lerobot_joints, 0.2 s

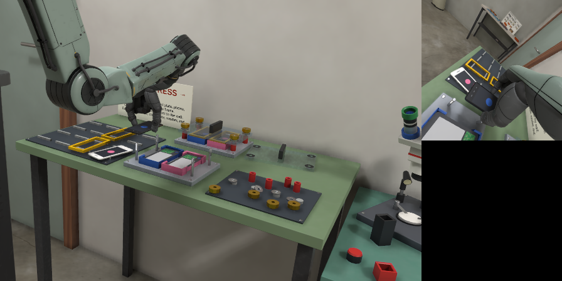R joints 18 13 95 40 -104 -88, 546 -17 94, 9 0 -100, 18 98 2, 35, tips 19 18 149, 19 91 150, 8 53 83, -14 49 74. Torso joints 736. Camera -491 -542 431, 91 27 -31, 31 -95 8
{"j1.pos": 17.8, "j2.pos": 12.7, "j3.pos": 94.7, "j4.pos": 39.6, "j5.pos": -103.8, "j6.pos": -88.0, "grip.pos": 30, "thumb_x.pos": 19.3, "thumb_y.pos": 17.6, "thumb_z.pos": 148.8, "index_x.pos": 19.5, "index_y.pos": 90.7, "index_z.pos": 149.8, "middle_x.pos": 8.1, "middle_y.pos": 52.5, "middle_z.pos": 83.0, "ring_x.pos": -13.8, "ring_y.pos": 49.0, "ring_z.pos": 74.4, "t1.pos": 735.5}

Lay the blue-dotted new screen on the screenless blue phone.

{"j1.pos": 21.9, "j2.pos": 12.5, "j3.pos": 95.2, "j4.pos": 39.9, "j5.pos": -107.2, "j6.pos": -91.1, "grip.pos": 18, "thumb_x.pos": 19.4, "thumb_y.pos": 21.5, "thumb_z.pos": 148.6, "index_x.pos": 19.5, "index_y.pos": 87.3, "index_z.pos": 149.8, "middle_x.pos": 8.1, "middle_y.pos": 52.5, "middle_z.pos": 83.3, "ring_x.pos": -13.8, "ring_y.pos": 48.8, "ring_z.pos": 75.1, "t1.pos": 735.5}
